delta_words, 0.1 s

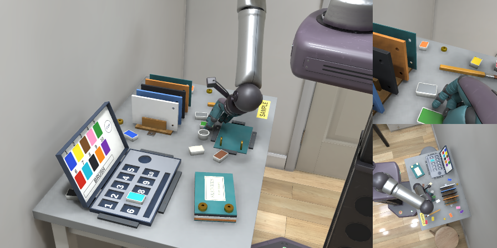R 99 687 1072, -49 87 10, 22 1 98, 22, tips 15 21 124, 15 73 125, 6 43 74, -10 40 66, -22 39 60. Base. Camera 705, 2 54 84, 100 -4 0

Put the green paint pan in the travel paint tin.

R right 0 close 8t500505500i500495500m500500499r500500500l500500500 B500500500
